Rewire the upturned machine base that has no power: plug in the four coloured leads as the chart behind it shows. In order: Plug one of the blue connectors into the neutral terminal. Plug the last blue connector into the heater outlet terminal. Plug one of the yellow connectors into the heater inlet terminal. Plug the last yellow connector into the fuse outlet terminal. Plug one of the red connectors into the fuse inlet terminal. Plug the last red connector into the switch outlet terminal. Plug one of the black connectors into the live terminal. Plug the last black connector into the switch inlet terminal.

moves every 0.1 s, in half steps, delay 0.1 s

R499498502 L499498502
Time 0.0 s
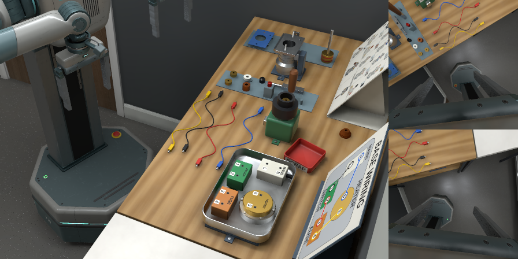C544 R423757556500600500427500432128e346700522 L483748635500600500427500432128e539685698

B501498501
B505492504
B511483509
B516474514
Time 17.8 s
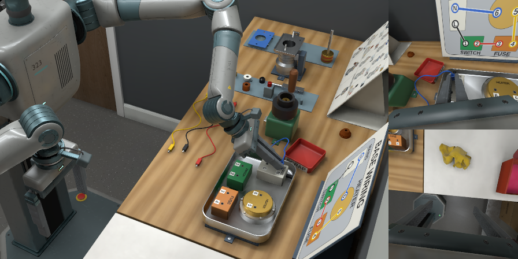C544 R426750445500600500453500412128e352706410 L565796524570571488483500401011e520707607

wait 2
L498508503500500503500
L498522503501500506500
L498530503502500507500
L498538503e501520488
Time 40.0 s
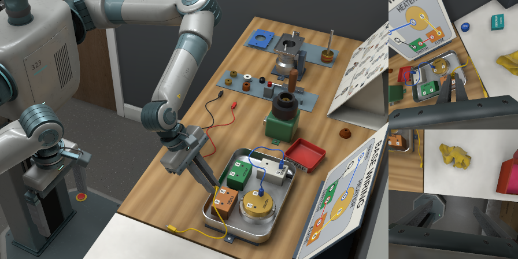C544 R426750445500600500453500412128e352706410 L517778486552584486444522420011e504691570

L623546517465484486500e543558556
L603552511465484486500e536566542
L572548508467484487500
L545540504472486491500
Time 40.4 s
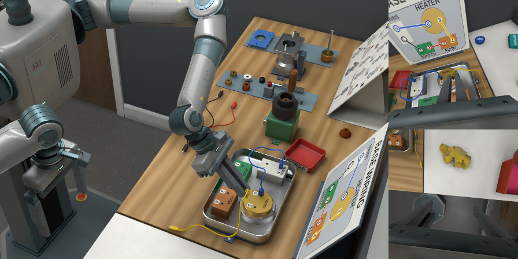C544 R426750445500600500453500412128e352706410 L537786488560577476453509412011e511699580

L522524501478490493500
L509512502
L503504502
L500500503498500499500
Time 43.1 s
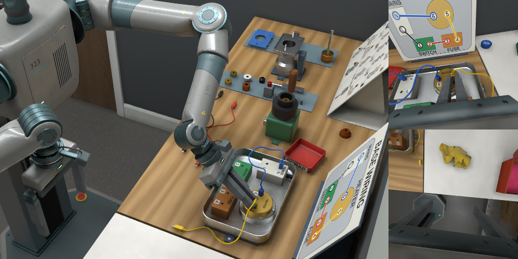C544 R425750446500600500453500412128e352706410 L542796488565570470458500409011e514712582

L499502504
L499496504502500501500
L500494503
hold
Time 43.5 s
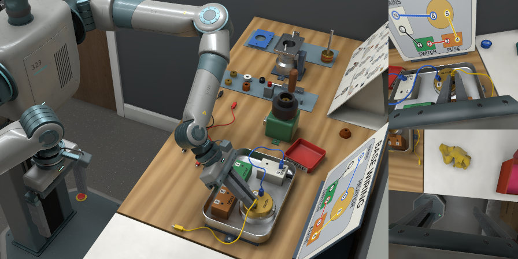C544 R426750445500600500453500412128e352706410 L542796488564571470458500409011e515712583

hold
hold
hold
L500494503500500497516
hold
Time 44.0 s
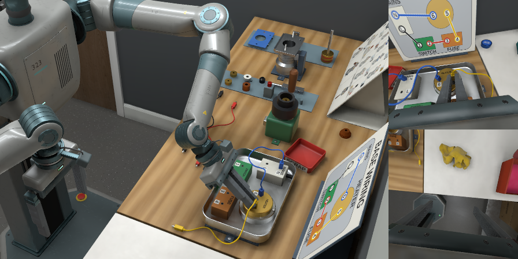C544 R426750445500600500453500412128e352706410 L542796488564571471458500409011e515712583

hold
hold
R502500504500500500460 L496498505502502501500
R515508509502498507460 L487484510509508505500
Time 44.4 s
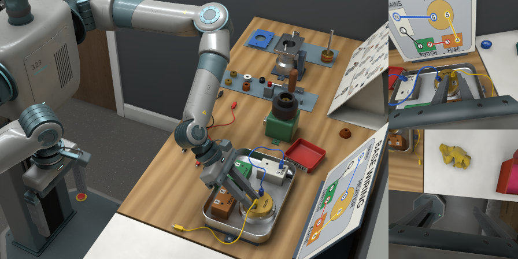C544 R426750445500600500453500412128e352706410 L543796488565570471458500409027e514711583

R534516518507498513460 L474468518517514508500e497456508
R559532528510496520460 L456450531527520511500e493430512
R582544535510496523460 L441442548533524513500e491420518
R597554542509496522475 L430446565537528514500e492420527
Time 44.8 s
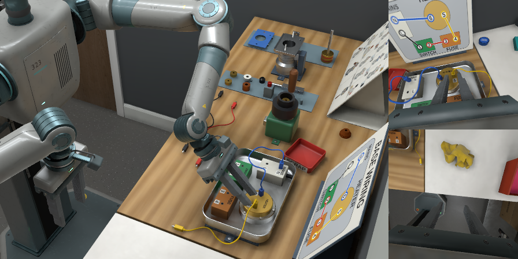C544 R430753447494600503454500411052e360705410 L539792490560575472452506412027e514705584

R604558545509496522500 L426456580539530515500e493430532
R607562547510496520500 L429474592541530516500e496444538
R607562547510496520500 L436488600541530516500e499458537
R609564548510498520500 L448500607541530516500e503468542
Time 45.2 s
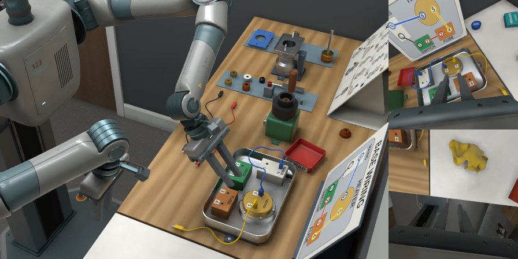C544 R447762454480598509456499410027e384706413 L528784501550584480438520424027e513693590

R609564548510498520500 L462506612541528516500
R609566548510498520500e646520567 L475510617541528516500
R607566547510496520500e641522576 L486510620541528516500
R607566544508496519500e638524586 L495510622541530516500
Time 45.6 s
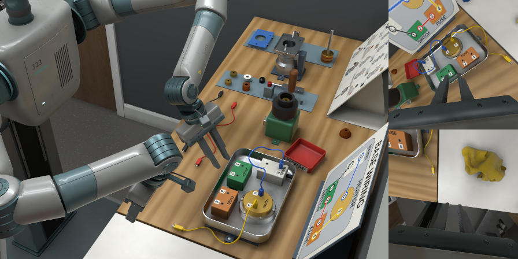C544 R465773461467593515458499409027e407711421 L521785518541591493424529442027e514687598

R604570545508496519500 L500510621542530514500
R601574545508496519500 L505510618542530514500
R594578545510496520500 L510510619542528514500e507498543
R578578540510496520500 L514510617539528515500e506500542
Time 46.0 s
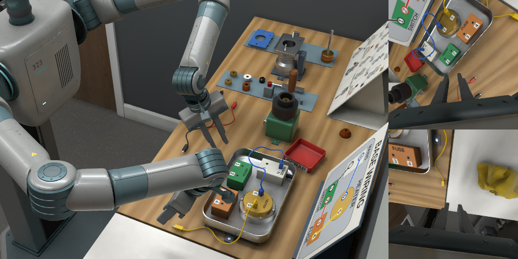C544 R483785468456588519460499408027e430717436 L521787538533594508413533463027e515686607

R558574532510496520500 L517510616539528515500e505502539
R535560524507496518500 L517510616539528515500e505506536
R513542515506496515500 L518510615540530513500e511524541
R500524507503498510500 L518510615540530513500e514538544
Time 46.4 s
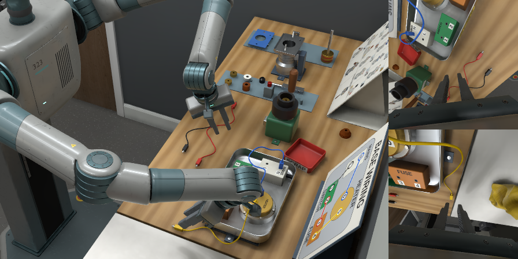C544 R495797474444580523462500407027e447729455 L524789557527593524406531486027e516685615

R496510502 L521512614540530513500e514540544
L521514614542528514500e516550545
R497498500500500500500 L522518613542528514500e514548541
L520522611540528513500
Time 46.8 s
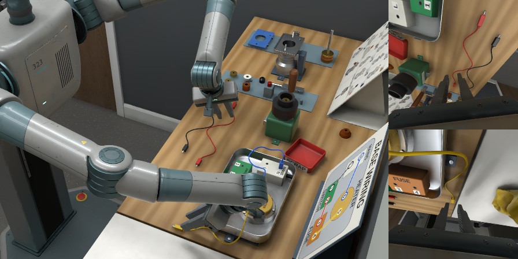C544 R495801475441577524463500407027e451732461 L527791576525588540403524509027e518691624

L522528610540528513500
L520532599540530513500
L515536585540528513500
L512532560533524510500
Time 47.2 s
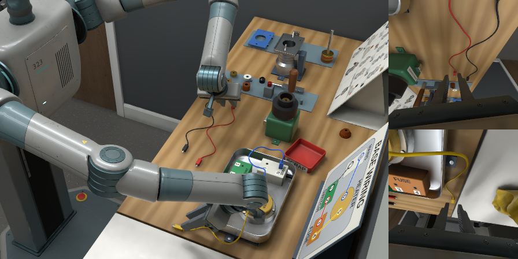C544 R495801475441577524463500407027e451732462 L531796595526579555405511529027e519697629

L508526536524518508500
L504516518
L500508507506506502500
L499502502
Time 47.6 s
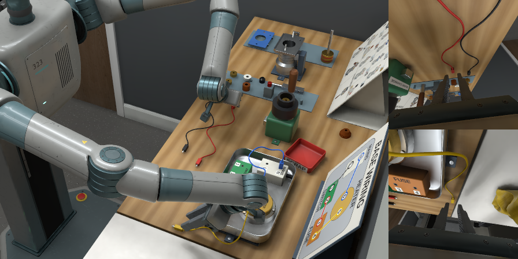C544 R495801475441577524463500407027e451732462 L533801603529571564409501541027e520701627

hold
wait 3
R494500501 L497498498
R493500500 L495498496
hold
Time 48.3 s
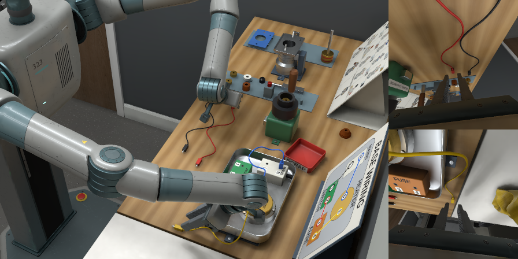C544 R495801475441577524463500407027e451732461 L533802603530571564409500542027e520702627

hold
hold
hold
R481518508500500497500
R467538513
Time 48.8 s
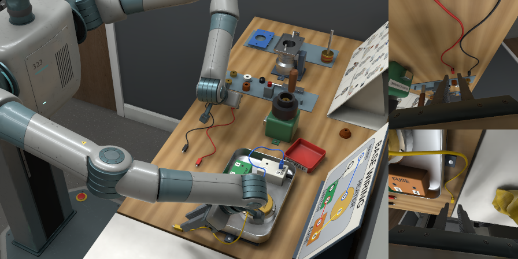C544 R495801475441577524463500407027e451732461 L533802603530571564409500542027e520702627

R461550515499498494500
R466546512
R478532509
hold
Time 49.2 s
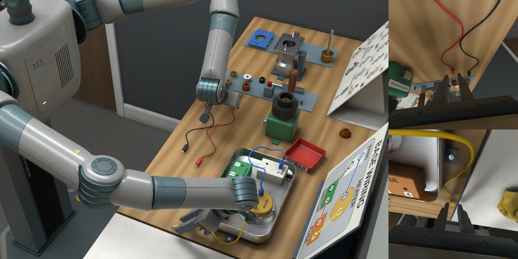C544 R490808477442578523464500407027e446735454 L533802603530571564409500542027e520702627

hold
hold
R496498499498500499473
hold
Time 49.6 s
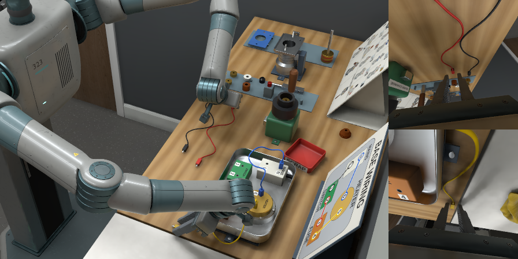C544 R489810478442579523464500407027e445736453 L533802603530571564409500542027e520702627

hold
R497498500
hold
R497496500
R497488500499500494500
R497472500495500484500
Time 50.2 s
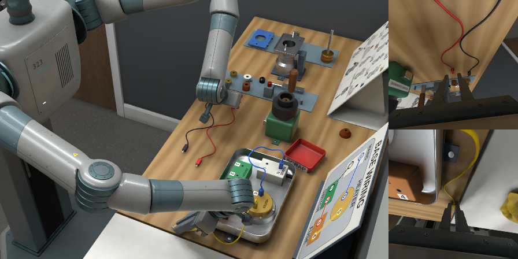C544 R489810478443579522464500407011e445736453 L533802603530571564409500542027e520702627

R499454502489502471500
R500440503485502463500
R504434505484502458500
R507432508483502457500
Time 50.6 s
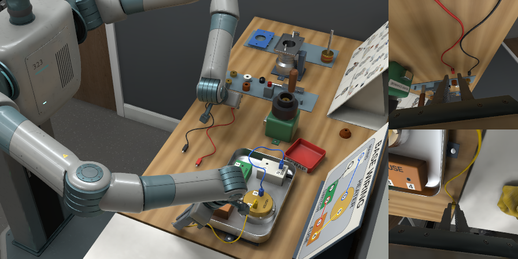C544 R489803478456588517463499407011e437726442 L533802603530571564409500542027e520702627

R513434510481502455500
R517438513481502455500
R525442517483502457500e471446478
R530448520483502457500e477450485
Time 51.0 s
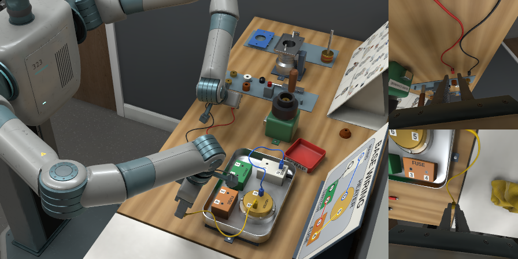C544 R492793479480598507462499407011e429715435 L533802603529571564409500542027e520702627

R534456521483502457500e483454492
R537464524481502455500e491464498
R542470524481500455500
R543476526481500455500
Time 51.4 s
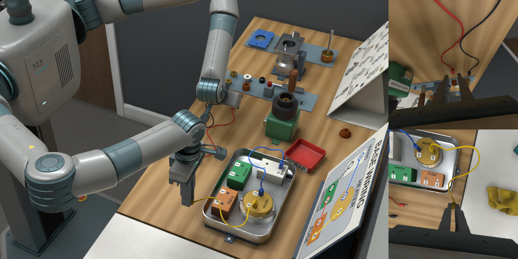C544 R498786483505600496461499408011e427708434 L533802603530571564409500542027e520702627

R545482527484500455500
R543486526483502454500
R545490524483502454500
R546496523481502455500
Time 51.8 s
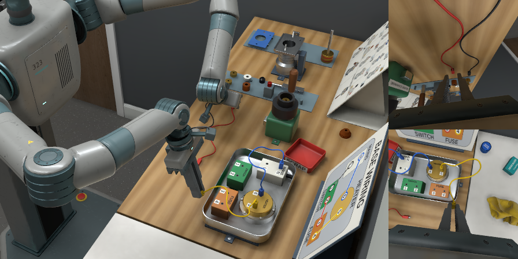C544 R505783486527595487460499408011e427707435 L533802603530571564409500542027e520702627

R545504520481500455500
R545510520481500455500
R542518514481500455500
R538528509481502455500
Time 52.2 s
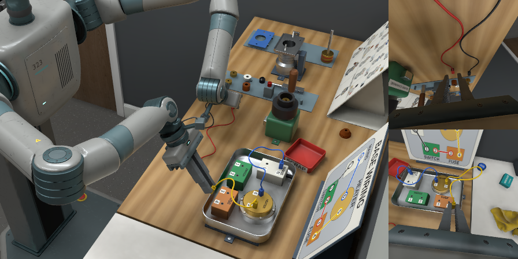C544 R513784490550583477459499409011e431709438 L533802603530571564409500542027e520702627

R530530503482502458500
R520526500487502465500
R510516500490500474500
R503508500
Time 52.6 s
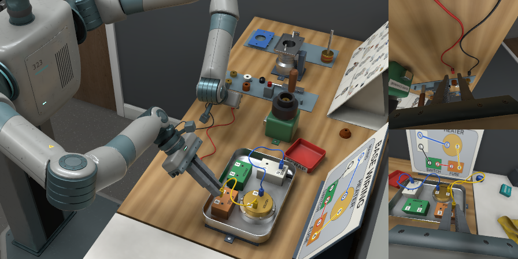C544 R519789491568567469458500409011e435718440 L533802603530571564409500542027e520702627

hold
R498500499
hold
hold
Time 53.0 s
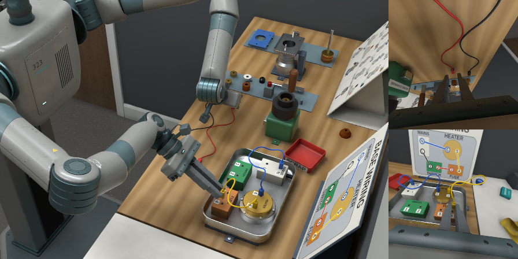C544 R519790491572562467458500409011e436721441 L533802603530571564409500542027e520702627

R498498499
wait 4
R498498499
hold
hold
R498510499
R498522499
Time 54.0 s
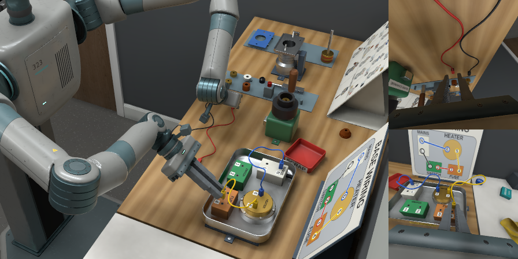C544 R520790491572562467458500409011e436721441 L533802603530571564409500542027e520702627

R498528499
R497526500
R497522500
R497522500
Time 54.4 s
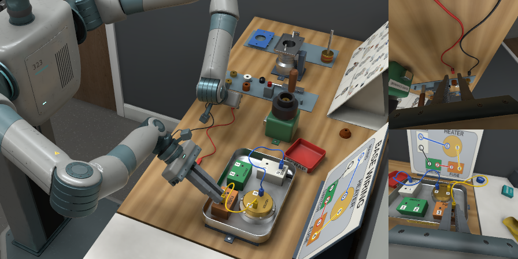C544 R520794490572562467458500409011e436724441 L533802603530571564409500542027e520702627

R497530500500500503500
R497542500502500507500
R497548500504500511500
R500550500
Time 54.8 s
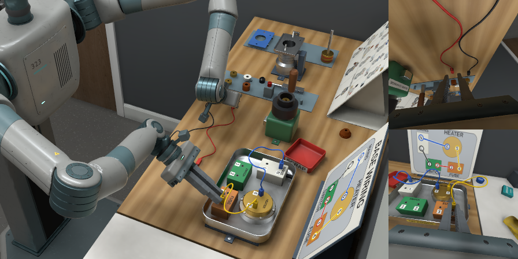C544 R519796491572560467458500409011e436726441 L533801603530571564409500542027e520702626

R500536500
hold
R500524497504498508500
R500512497504498505500
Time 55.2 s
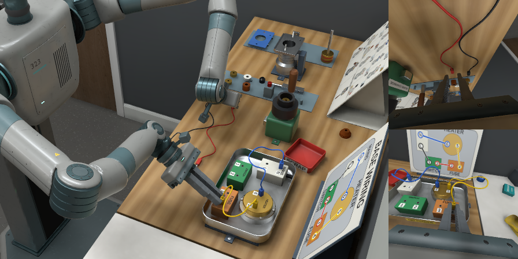C544 R519797491572560466458500409011e436727442 L533801603530571564409500542027e520702626

R500502497502498504500
R501496498500500503500
R501494498500500500500
hold
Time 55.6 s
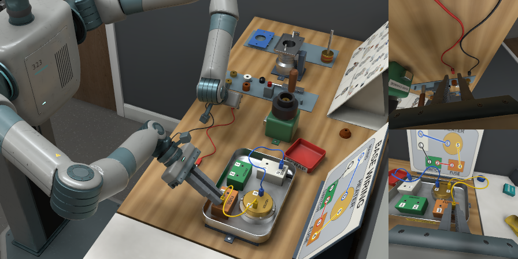C544 R519797491572562467458500409011e436726441 L533802603529571564409500542027e520702626

hold
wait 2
L507518518
L513536533503500500500e506544528
L517548541e508556536
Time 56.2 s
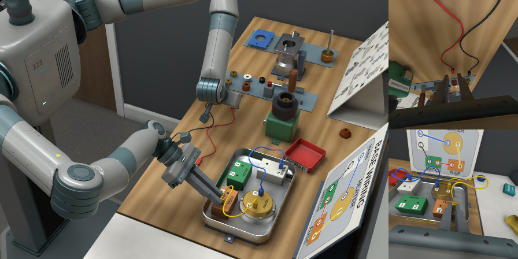C544 R519797491572562467458500409011e436726441 L533802603530571564409500542027e520702627

L513544535e506548525
L509528522e503528510
L503514510
hold
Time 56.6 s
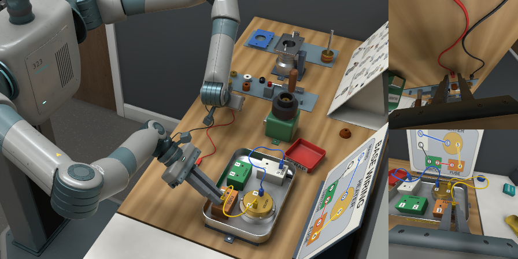C544 R519797491572562467458500409011e436726441 L536810609529570565409500542027e521710632

hold
R501494498498500499516 L498498499500500500473
hold
hold
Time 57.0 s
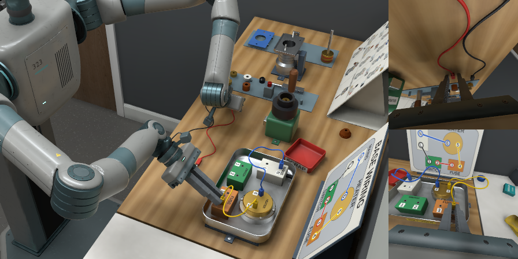C544 R519797491572562467458500409012e436726441 L536810609530570565409500542011e521710632

R497498500
R494496501
R482486504502496507500
R466472504503492512500 L496494499498500499500
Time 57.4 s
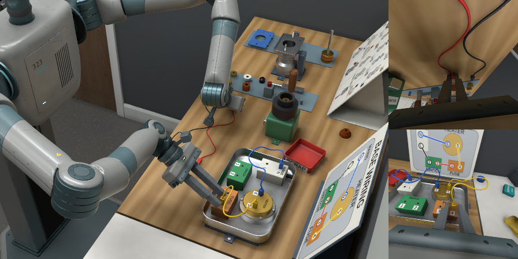C544 R519796491571562467459500409027e436725441 L536810609529570565409499542011e521710632

R443452499507490518500 L497476498490494497500
R421440487505488519500e447426454 L497456490479488494500
R405434472507488520500 L496430469468480493500
R398436459505488519500 L490418447463476492500
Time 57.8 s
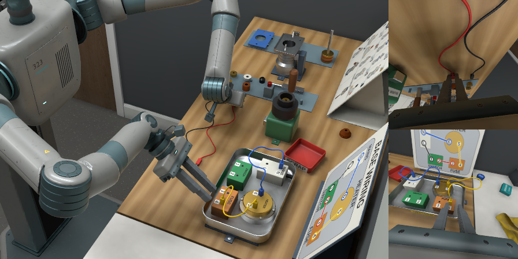C544 R511789490567569473464499407027e431718437 L536806608528574561408504538011e521708635

R396442445507488520500 L488418420459474491500
R397448434504488521500 L486428403459474491500
R399452428506490522500 L485442395457474490500
R400454423506490522500 L483452391457474490500e497476485
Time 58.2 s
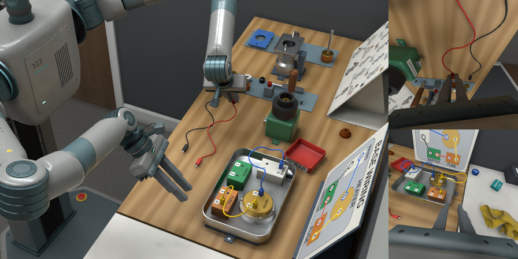C544 R494780481561577480471498404027e414706426 L535794595524585546404516522011e518700641

R401458422506490522500 L481462390457474490500
R403460420504488521500e351466454 L483466388457474490500
R403462420505488519500 L481472387457474490500
R404462418505488519500 L482476385456474491500
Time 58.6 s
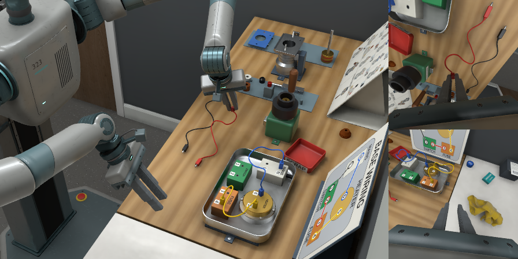C544 R478773468552584486477497403027e391700416 L532787577524593528403525502011e518697639

R404462418507490520500 L481482387456474491500
R405464420506490522500 L481484387456472491500e505502471
R412464425504488521500 L481486387457472490500
R418468432504488521500 L481488387457474490500
